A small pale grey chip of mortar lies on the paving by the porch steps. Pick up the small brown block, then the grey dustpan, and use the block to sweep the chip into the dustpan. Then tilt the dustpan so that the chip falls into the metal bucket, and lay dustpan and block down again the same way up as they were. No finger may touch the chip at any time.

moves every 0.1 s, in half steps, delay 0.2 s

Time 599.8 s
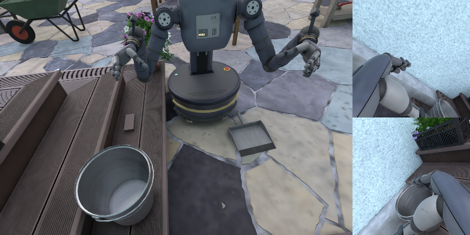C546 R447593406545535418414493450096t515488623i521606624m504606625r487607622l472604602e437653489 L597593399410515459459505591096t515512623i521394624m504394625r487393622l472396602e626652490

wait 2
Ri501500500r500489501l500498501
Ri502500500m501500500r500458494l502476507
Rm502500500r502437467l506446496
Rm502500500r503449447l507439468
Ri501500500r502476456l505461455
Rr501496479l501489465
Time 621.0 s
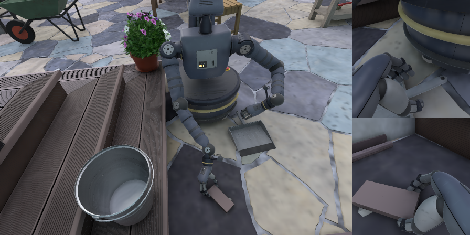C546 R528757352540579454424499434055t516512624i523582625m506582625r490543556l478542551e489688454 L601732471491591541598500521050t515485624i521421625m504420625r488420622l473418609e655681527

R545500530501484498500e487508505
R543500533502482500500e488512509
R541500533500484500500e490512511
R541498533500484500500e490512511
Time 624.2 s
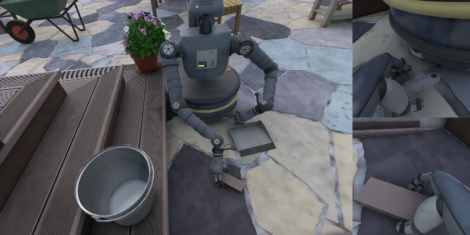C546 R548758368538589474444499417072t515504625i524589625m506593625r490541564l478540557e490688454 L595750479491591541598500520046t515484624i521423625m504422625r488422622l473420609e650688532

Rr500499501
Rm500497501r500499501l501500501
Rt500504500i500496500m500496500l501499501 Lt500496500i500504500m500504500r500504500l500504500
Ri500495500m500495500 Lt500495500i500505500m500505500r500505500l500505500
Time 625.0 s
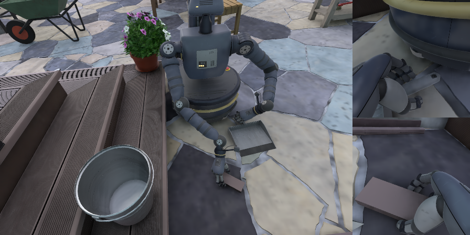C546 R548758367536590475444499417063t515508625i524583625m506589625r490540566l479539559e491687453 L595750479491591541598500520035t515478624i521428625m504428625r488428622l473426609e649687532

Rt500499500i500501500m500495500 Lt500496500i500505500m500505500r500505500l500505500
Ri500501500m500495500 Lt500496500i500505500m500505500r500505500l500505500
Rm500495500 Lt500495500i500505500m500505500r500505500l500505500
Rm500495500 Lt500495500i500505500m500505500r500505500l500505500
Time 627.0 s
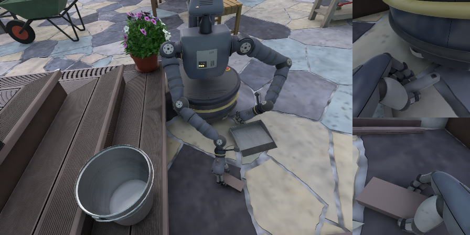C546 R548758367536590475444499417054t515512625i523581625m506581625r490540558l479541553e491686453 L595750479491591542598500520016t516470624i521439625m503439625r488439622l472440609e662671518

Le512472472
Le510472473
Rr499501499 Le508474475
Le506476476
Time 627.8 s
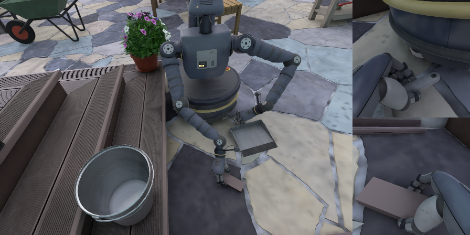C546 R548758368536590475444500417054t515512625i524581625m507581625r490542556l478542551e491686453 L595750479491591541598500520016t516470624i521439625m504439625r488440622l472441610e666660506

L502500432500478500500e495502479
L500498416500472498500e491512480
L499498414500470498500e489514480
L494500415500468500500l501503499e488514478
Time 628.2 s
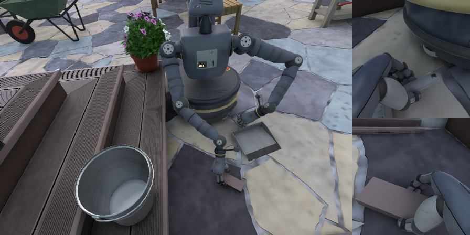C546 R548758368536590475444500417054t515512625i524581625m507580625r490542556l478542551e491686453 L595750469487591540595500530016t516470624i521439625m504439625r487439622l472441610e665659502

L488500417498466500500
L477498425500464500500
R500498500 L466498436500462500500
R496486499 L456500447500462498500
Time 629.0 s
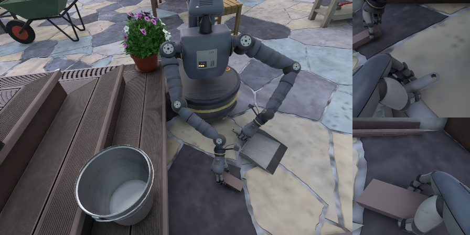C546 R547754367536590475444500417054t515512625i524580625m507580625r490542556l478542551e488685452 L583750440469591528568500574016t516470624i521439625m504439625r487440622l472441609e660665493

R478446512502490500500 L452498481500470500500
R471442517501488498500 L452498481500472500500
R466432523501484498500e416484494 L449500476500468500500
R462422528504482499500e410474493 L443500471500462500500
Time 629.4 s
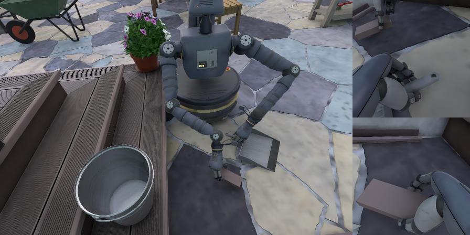C546 R543742370538590478449500414054t515512625i524580625m507580625r490542556l478542551e473684449 L570750434463591520548500588016t516470624i521439625m504439625r487440622l472441609e656669488

R456416531504480499500e409470498 L439500468500460500500
R457416533504478499500e412466501 L434500467500460498500
R456416531503478497500e418462504 L429498464500460498500
R456416531503478497500e423458507 L427498462500460500500
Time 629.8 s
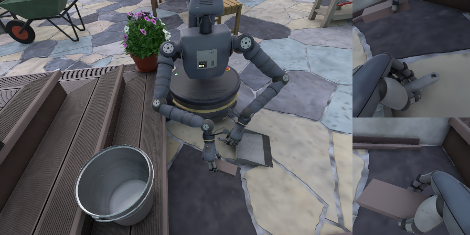C546 R535728376540590485460502408054t515512625i524580625m507580625r490542556l478542551e459680449 L559750428459590511526500597016t515470624i521439625m504439625r487440622l472441609e649682492

R456416531504480499500e428456508 L425500463500464500500
R456416531504480499500t504536492m499481496r500501500e433454510 L425500465500468500500
R456416531504478499500e435454514 L427500464500470498500
R456414531503478497500e438454517 L428500466500472498500
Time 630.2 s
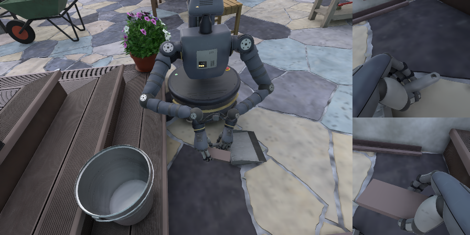C546 R524708384543590494477505403054t515512625i524580625m506580625r490542556l478542551e439669450 L541750418457590498496500600016t515470624i521439625m504439625r487440622l472441609e626701492

R456416531503480497500e443452518 L425500465502472500500
R456416531504480499500e447448519 L428498466502474500500e405514474
R458414531504478499500 L451498477500482498500e438504476
R458416531503478497500 L482500492
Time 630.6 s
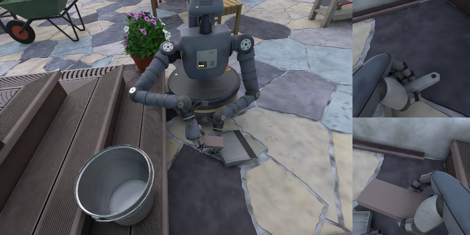C546 R516692391544590502490507401054t515511625i523580625m506580625r490543556l478542551e429661453 L527750411458590491478500598016t515470624i521439625m504439625r487440622l472441609e610706489

R472442519503486497500
R489476507
hold
R500498498500500500500
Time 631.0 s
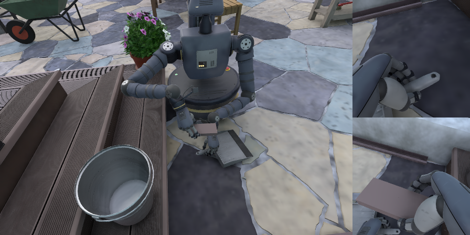C546 R509678396544589510503509400054t516511625i523580625m506580625r490543556l478542551e420652457 L523750409460591488473501596016t515470624i521439625m504439625r487440622l472441609e602707486

R500498498 L500498500
Lt500471489i500515495m501507498l501501500
Rt502536491m500482495 Lt499488496i500506498m500503499r500502499
Lt500501500i500499500m500499500r500499500l500499500
Lt500502500i499498500m500498500r500498500l499498500
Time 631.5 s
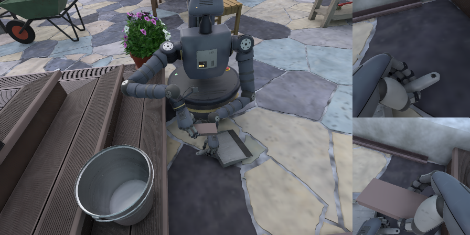C546 R509678396544589510503509400054t516511625i523580625m506580625r490543556l478542551e420652457 L523750409460591488473501596016t515470624i521439625m504439625r487440622l472441609e602707486

Lt500502500i500497500m500497500r500496500l500498500
Lt500503500i500496500m500496500r500496500l500495500
Lt500509500i500490500m500490500r500490500l500488500
Lt500515500i500483500m500486500r500483500l500479500
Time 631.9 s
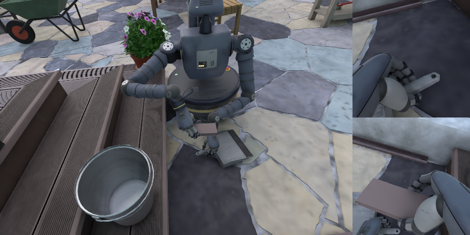C546 R509678396544589510503509400054t515511625i523580625m506580625r490543556l478542551e420652457 L523750409460591488473500596022t515473624i521436625m504436625r487437622l472439609e602707486

Lt500521500i500477500m500481500r500477500l499477500
Lt500522500i500477500m500478500r500481501l499476497
Lm500482500r500483500l501486497
Lr500490499
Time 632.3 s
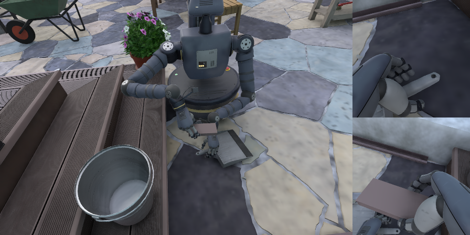C546 R509678396544589510503510400054t515511625i523580625m506580625r490543556l478542551e420652457 L523750409460591488473500596059t515491625i521415626m504419626r487416622l471415610e602707486

Ll501497499
hold
hold
hold
L500498500
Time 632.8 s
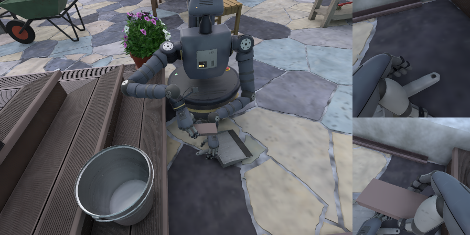C546 R509678396544589510503509400054t515511625i523580625m506580625r490543556l478542551e420652457 L523750409460591488473500596084t515503625i521404626m504404626r487403621l472403606e602707486

L504482501
L509458502
L515442501
L518434500500502502500e525488486
L529428491502504501500e535480477
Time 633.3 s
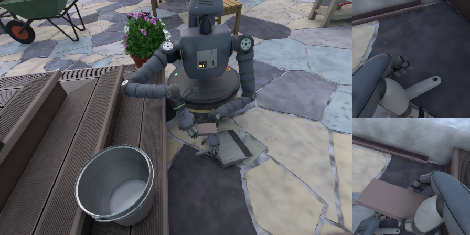C546 R509678396544589510503509400054t515511625i523580625m506580625r490543556l478542551e420652457 L525742409460591488473501596084t515503625i521404626m504404626r487403621l472403606e604706485

L541418482502506501500e540474472
L547414474503508503500e546468470
L551412471503508503500e546464468
L551410471503510503500e543460467
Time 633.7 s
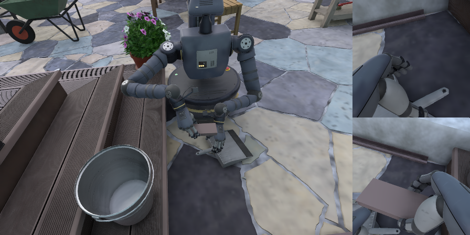C546 R509678396544589510503509400054t515511625i523580625m506580625r490543556l478542551e420652457 L531727407458590490476499597084t515503625i521404626m504404626r487403621l472403606e610702481

L549410472503510503500e541458465
L543406473503510503500
L535402477503510505500
L524400482505512505500
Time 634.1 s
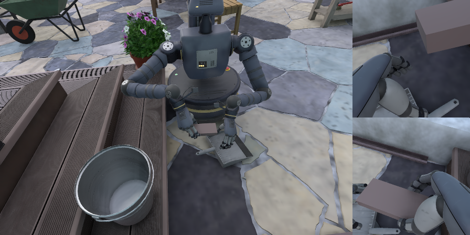C546 R509678396544589510503510400054t515511625i523580625m506580625r490543556l478542551e420652457 L543705400455589496484496599084t515503625i521404626m504404626r487403621l472403606e621692472

L515398484505512505500
L503396487503512505500
L492398492503514505500
L472414495503512503500
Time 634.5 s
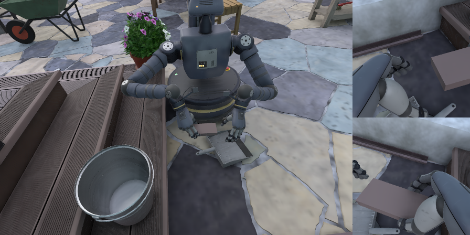C546 R509678396544589510503510400054t515511625i523580625m506580625r490543556l478542551e420652457 L547686397451587502491493599084t515503625i521404626m504404626r487403621l472403606e623684466

L452434497503508503500
L434464500502506501500e454474462
L426490500e452484471
L449502500500500500500
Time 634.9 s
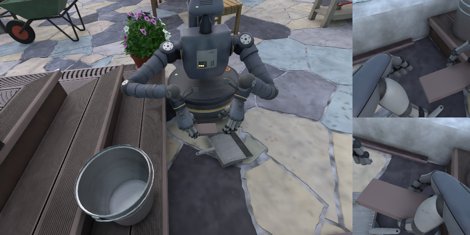C546 R509678396544589510503509400054t515511625i523580625m506580625r490543556l478542551e420652457 L539669397449586508499490600084t515503625i521404626m504404626r487403621l472403606e617675455

L480502501
hold
hold
hold
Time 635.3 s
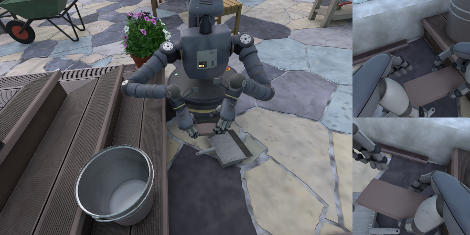C546 R509678396544589510503509400054t515511625i523580625m506580625r490543556l478542551e420652457 L530669397450586509500490599084t515503625i521404626m504404626r487403621l472403606e610673451

Lt500501500i501499500m500499500
Lt500503500i501496500m501497500r500514499l500504502
Lt500507499i502493499m502494500r501538488l502526503
Lt500508499i502492499m502492500r502552464l507554487
Lt500506499m502492500r502540451l507553459
Lr501517461l502529455
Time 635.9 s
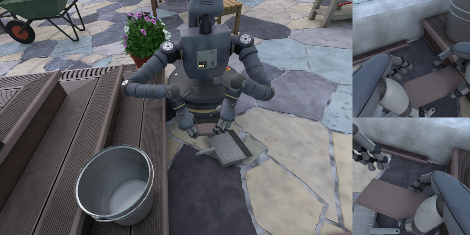C546 R509678396544589510503509400054t515511625i523580625m506580625r490543556l478542551e420652457 L530669397450586509500490600091t515506624i522400625m505401626r487420619l473411609e610673451

Lr501504480
Ll500498488
L498500500t500498500i500505501m500503499r501501496l501499494
L488512501t500490501i500514501m500511499
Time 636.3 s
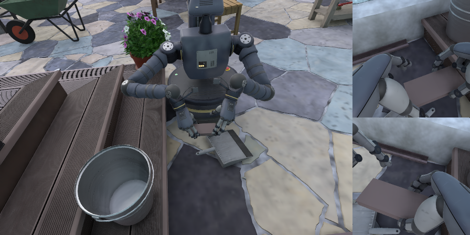C546 R509678396544589510503509400054t515511625i523580625m506580625r490543556l478542551e420652457 L530669397450586509500490600096t515512623i523394624m507393626r489459570l478462565e610673451

L474528502500498502500t500491501m500512500
L470534503t500492501i501504500m500511500
L476532504t500494500i501502500
L483528504t500493501i500504500m500502500
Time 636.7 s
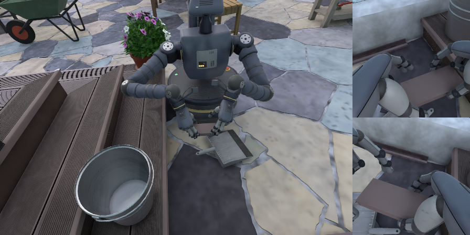C546 R509678396544589510503509400054t515511625i523580625m506580625r490543556l478542551e420652457 L527672397449586509500490599084t515504624i523407626m507403625r490460566l479461560e609675452

L486526503t500499500i500501500m500501500
L492516502t500499500i500501500
L496506501i500499500
hold
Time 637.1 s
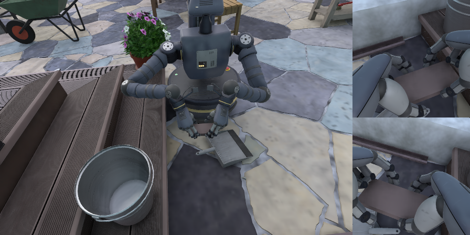C546 R509678396544589510503509400054t515511625i523580625m506580625r490543556l478542551e420652457 L523678397449586508499490599074t515497625i524410625m507408625r490460566l479461559e606678453

hold
L503500497t499498500i500502500m500503500
Lt499496500i500505500m500505500
L503500497t500496500m500505500
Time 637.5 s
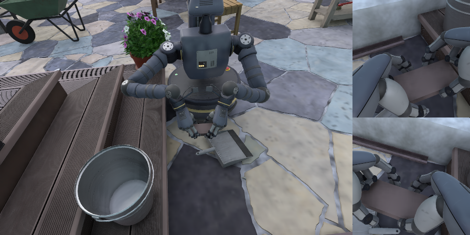C546 R509678396544589510503509400054t515511625i523580625m506580625r490543556l478542551e420652457 L523679398449586508499490599074t516498625i524409625m506408625r490460566l479461559e606679454

Lt500496500i500505500m500505500
Lt500496500i500505500m500505500
Lt500496500i500505500m500505500
Lt500496500i500505500m500505500
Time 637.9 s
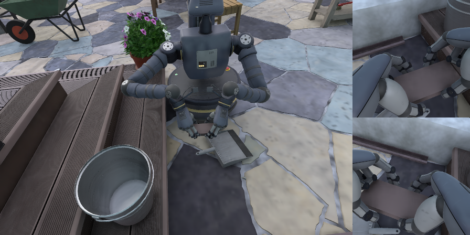C546 R509678396544589510503509400054t515511625i523580625m506580625r490543556l478542551e420652457 L523679397449585508499490599065t515494625i524414625m506414625r490460566l479461559e607679454

Lt500496500i500499500m500499500
Lt500495500i500502500m500502500
Lt501482498i499509499m500509498r500499498l500500498
Lt502470495i499517498m499516497r500500497
Lt502467493i499518498m499518496l501500497
Lt502465492i499520497m499519495r500500497
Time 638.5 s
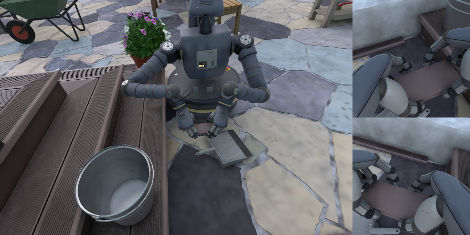C546 R509678396544589510503510400054t514511624i524580625m507580625r490543556l478542551e420652457 L523679397449586508499490599055t515488624i524418625m507418625r490460565l479461558e607679454

Lr500500497l501499498
Li498519497r500500497l500500498
Lr500500497l500500498
hold
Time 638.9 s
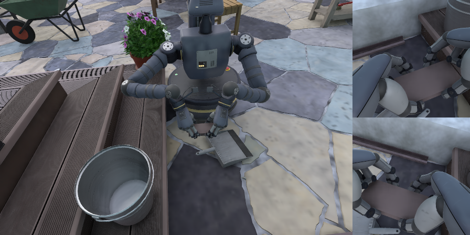C546 R509678396544589510503510400054t514511624i524580625m507580625r490543556l478542551e420652457 L523679397449586508499490599054t515488625i524419625m506419625r491460561l479460556e607679454

Lr500499497l500499498
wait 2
R500500500t504533493i499485498m499484497 Lr499499499l500499498
Rt503520498i499495501m499492498r500499502l500500501
Rt502502502i499507502m499503501r500495525l503493511
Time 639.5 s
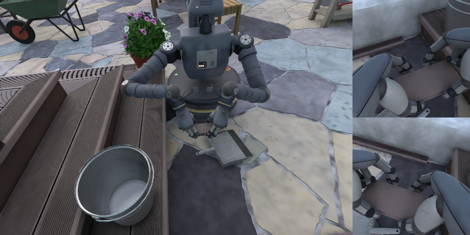C546 R509678396544589510503509400054t514511624i524580625m506580625r490543556l478542551e420652457 L523679397449585508499490599054t515488625i523419625m506419625r490459557l479459552e607679454

Rt501485501i499519500m499513501r498518558l503498538 Lr500499499
Rt501478498i498521498m498521500r496555562l498528555
Rm498517500r498568538l488565541
Rt500489497m499514498r499549511l491564514
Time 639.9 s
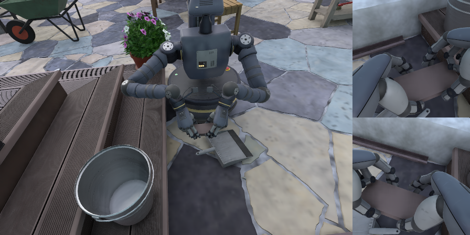C546 R509678396544589509503509400072t515504626i523593627m505588627r489543599l483535576e420652458 L523680397449586509499490599054t514488625i523419625m506419625r490458556l478459551e607679454

Rt500495499i499503499m500507499r501524498
Rr500509498l501512494
R498498500t500508502i500496501m500497500r500499499l501496502
R479484499t500516502i500485501m500488500r500488500l501490505
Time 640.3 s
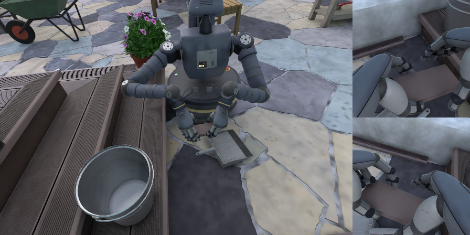C546 R509678396544589510503509400096t515488623i521604625m504606625r488605622l472601604e420652457 L523679397449586508499490599054t514488625i523419625m505420625r490458556l478459551e606679454

R458466496t500514501l500489504
R448458496t500510500i500489500m500488500r500488500l500490503
R450462496498498500500t500509500i500491500m500488500r500488500l500493501 L504502499
R465494500492492502500t500504500i500496500m500489500r500489500 L531518492498500499500
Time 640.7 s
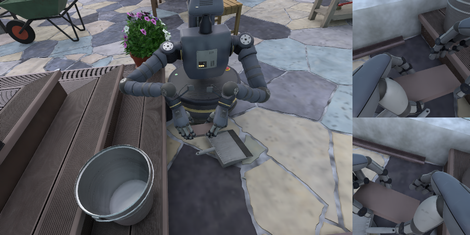C546 R502672395544589509502509400073t515503625i521589626m504594625r488594622l473589609e416649461 L523679397449586508499490599054t514488625i523419625m506420625r490458556l478459551e607679454

R487532505486486503500t500504500i500496500m500495500r500495500 L564536482497502497500
R509562510483482504500m500497500r500497500 L581546478497502497500
R524574513482482502500t500503500i500498500 L585546477498502499500
R532578513484484502500t500500499i500499500m500499500e504530509 L585546477498502499500
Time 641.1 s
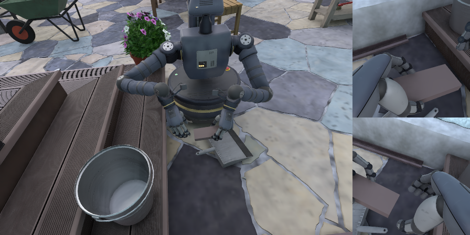C546 R498677396541591505511501401060t515509625i521583626m504584625r488584622l473585609e412651466 L534686394451587507500492600054t514488625i523419625m506420625r490458556l478459551e615681458

R537576516484484504500t500509499i500494499m500497499e507530504 L583546477495502497500t505464491m500517496r500499500
R537574518487484505500t500501500i500499500m500499500e513534501 L583546477495502497500
R537576518489486505500i500501500e516538500 L583546477497502497500
R537574518489486505500 L584546475497502497500
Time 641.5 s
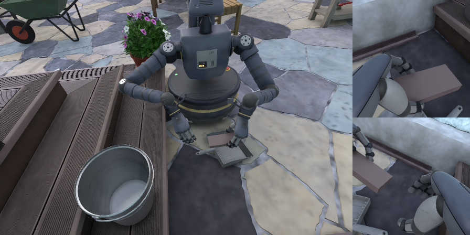C546 R505694399538592500524490403051t515514624i521579625m504582625r488583622l473585609e413658468 L553697389453588506502494600054t514488625i523419625m506419625r490457556l478459551e627683467

R540574519489486507500 L583548477498502499500
R540572519489488507500 L583546477498502499500
R540570519491488504500 L583546477497502497500
R540572519491486506500 L583544477495502497500
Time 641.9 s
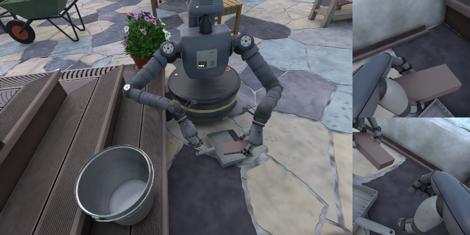C546 R514710403534594496534484407056t515511625i521582625m504582625r488583622l473585609e418667467 L571707384454589505503496600054t514488625i523419625m506419625r490457556l478459551e635683473

R542572519491486506500 L583546477495502497500
R542572519491488506500 L583546477497502497500
R540572519491488506500e533540502 L583546477497502497500
R540572519491488506500e533538502 L583546477497502497500
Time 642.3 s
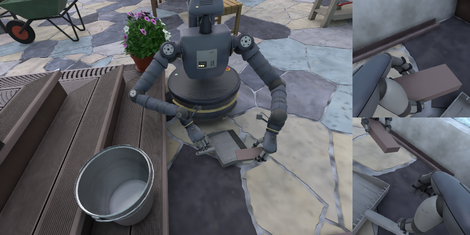C546 R522726407531595494544480413056t515511625i521582625m504582625r488583622l473585609e425677468 L589718379457590504505498600054t514488625i523419625m506419625r490457556l478459551e639682477

R538568520493488504500 L579544478497502497500
R526544512495492503500 L550526486
R509516504 L519508493
R500500500 L502498500498500500500
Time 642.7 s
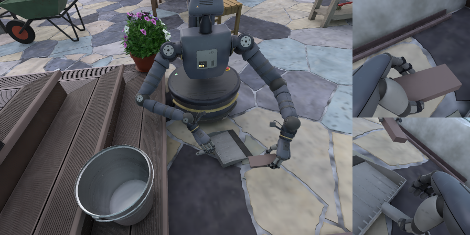C546 R530740411528596491552477418056t515511625i521582625m504582625r488583622l473585609e431684468 L605727375458591503507500600054t514488625i523419625m506419625r490457556l478459551e639682477

hold
R498500500
R492518500
R484540500500498500500
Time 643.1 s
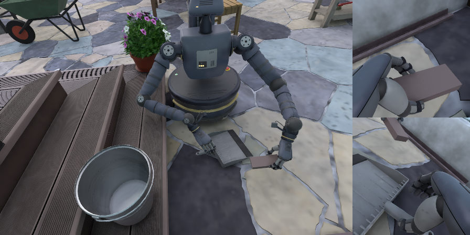C546 R530740411528596491552477418056t515511625i521582625m504582625r488583622l473585609e432685469 L605727375458591502507500600054t514488625i523419625m506419625r490457556l478459551e640682477

R490546500
R501538498
R509534496
R511534495
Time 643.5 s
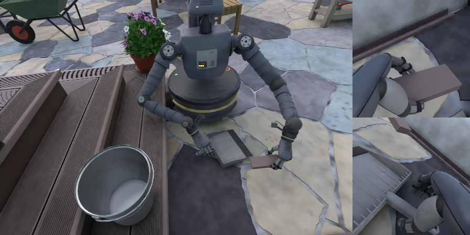C546 R528748411528596491553477418056t515511625i521582625m504582625r488583622l473585609e432686470 L605727375458591502507500600054t514488625i523419625m506419625r490457556l478459551e640682477

R510534498
R510532498
R506522499
hold
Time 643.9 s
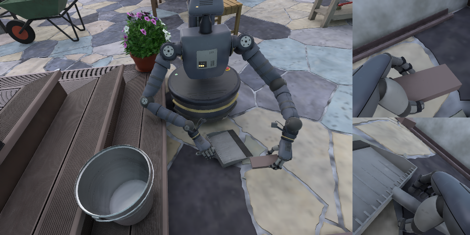C546 R530755410528596491553477418056t515511625i521582625m504582625r488583622l473585609e436690471 L605727375458591502507500600054t514488625i523419625m506419625r490457556l478459551e640682477

hold
Ri500505500m500494500r500494500l500496500
Rm499493502r498491501l498487501
Rm499487497r498486498l499487501
Rm500487496r499487497l499487500
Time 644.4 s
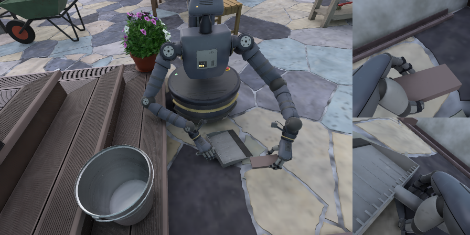C546 R530757410528596491553477418056t515511625i521585625m504579626r488580622l473582609e438691471 L605727375458591502507500600054t514488625i523419625m506419625r490457556l478459551e640682477

Rt500501500m501487496r501487496l501487499
Rt502508500m501488495r501488496l502488498
Rt502513499m501488494r501488495l503489498
Rt503516498m501488493r501488494l504489497
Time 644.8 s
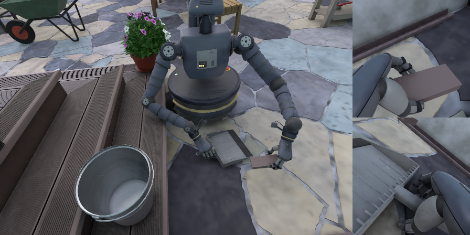C546 R531757410528596491553477418049t515511625i521587625m504564622r487563619l471564609e438691471 L605727375458591502507500600054t514488625i523419625m506419625r490457556l478459551e639682477

Rm500489493r502489494l504490496
Rt500498500m500490492r502489493l504490496
Rt499492501m500490492r502490492l504490495
Rt498491501m500491491r501490492l503491494
